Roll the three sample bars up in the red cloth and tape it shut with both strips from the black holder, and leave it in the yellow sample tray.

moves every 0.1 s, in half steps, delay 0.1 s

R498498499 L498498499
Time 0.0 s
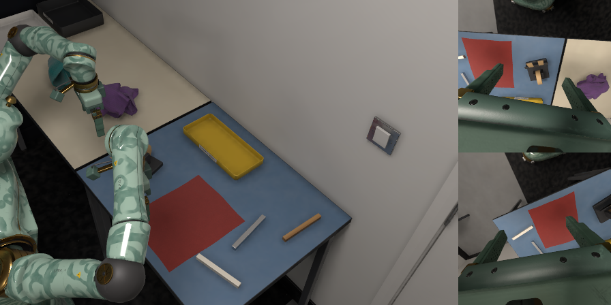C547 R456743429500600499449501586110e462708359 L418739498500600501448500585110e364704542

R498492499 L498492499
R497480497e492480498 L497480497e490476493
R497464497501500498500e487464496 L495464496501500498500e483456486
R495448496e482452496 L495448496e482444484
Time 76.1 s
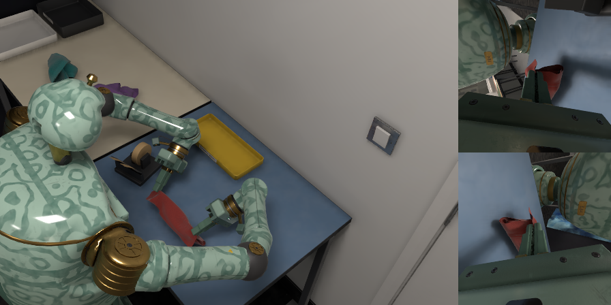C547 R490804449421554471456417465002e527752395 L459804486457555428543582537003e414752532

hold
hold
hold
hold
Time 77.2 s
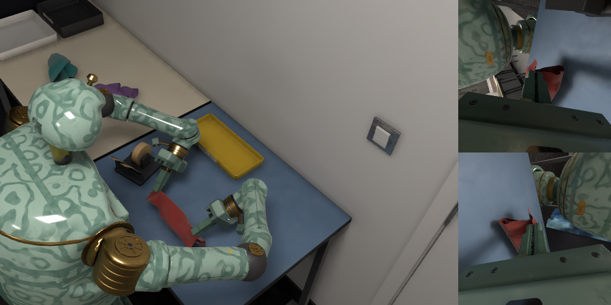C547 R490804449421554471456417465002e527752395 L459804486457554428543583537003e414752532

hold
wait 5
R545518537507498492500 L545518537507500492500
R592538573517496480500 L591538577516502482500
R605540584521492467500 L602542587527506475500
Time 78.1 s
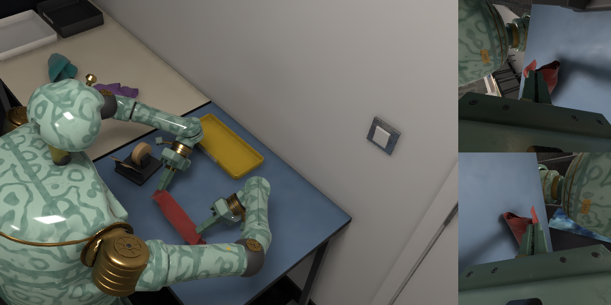C547 R496806454423558472453420462002e526752398 L465806491459558430546580539003e416752531

R595536572525490455500 L589538577538508468500
R576530558526490452500 L570532564544508466500
R561530545521492454500 L556532554543508470500
R550528535514494463500 L544530541536508480500
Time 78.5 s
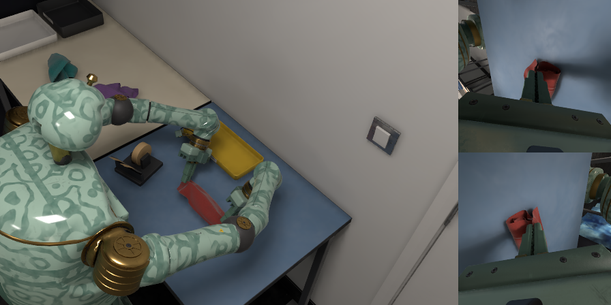C547 R514814468445581480436444447002e520750413 L482814507470581450563556553003e429750523

R536524524508494469500 L531524529527506488500
R521514513504496480500 L515514518517504493500
hold
hold
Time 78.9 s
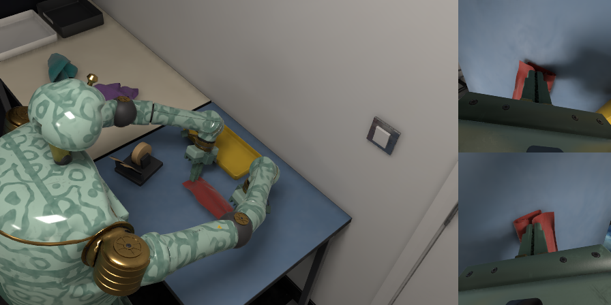C547 R520818473461590482429459442002e518749416 L487818512475590465570542558003e432750521

L500500500503500499500
hold
hold
R490494493503500497500 L490494493503500499500
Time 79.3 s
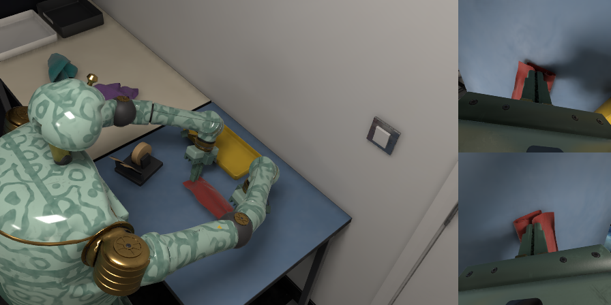C547 R520818473462591482429459442002e519749416 L488819512476591466570541559003e432750521

R480490483504500493500 L478488483506500496500
R471484474507500490500 L470482476507500492500
R467478473508500488500e537488438 L466478474510500488500
R467474473514498483500e535482436 L466472474514498483500
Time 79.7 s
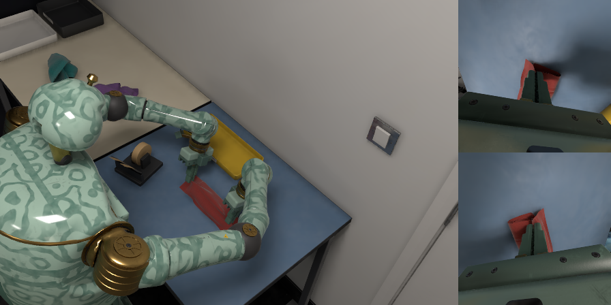C547 R516816469467593486427466441002e524749407 L483816509480593470572535560003e425749526

R468470475517498478500 L468468475517498478500
R473468479521500475500 L473466479521500475500
R481470486523500474500 L482468484523502474500
R495478496524500472500 L496476494524500472500
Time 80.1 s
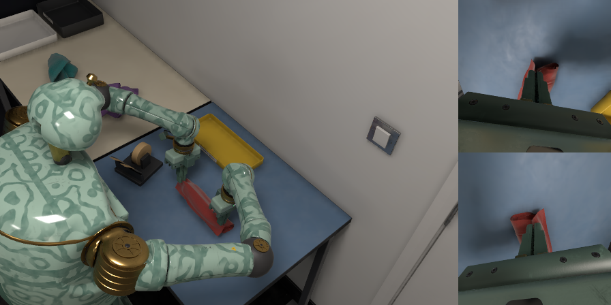C547 R510810465484599499423487438002e530745394 L477810504496599483575514564003e412747535

R506486506524500472500 L508484502524500472500
R513490512524498472500 L513490511524500472500
R517490514522498471500 L517492514524500472500
R517490514522500471500 L516492516524500472500
